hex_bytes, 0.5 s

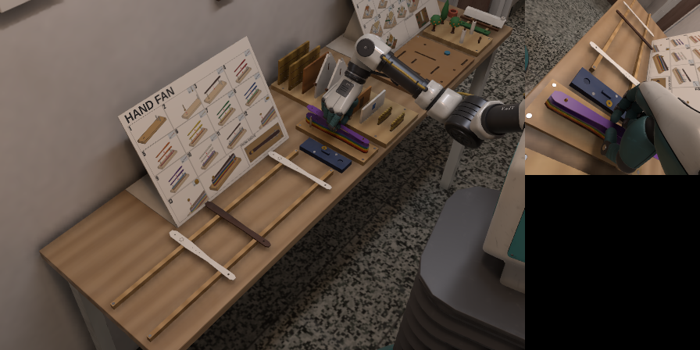R 205 1035 1189, -5 100 5, -68 1 -74, 2, tips 18 33 106, 18 57 108, 7 44 70, -10 41 62, -21 39 57. Base. Camera 1866, 0 72 70, 100 0 0

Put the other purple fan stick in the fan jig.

8068058267FE829800FEB800800800800800800800800800800800800800800800800800800
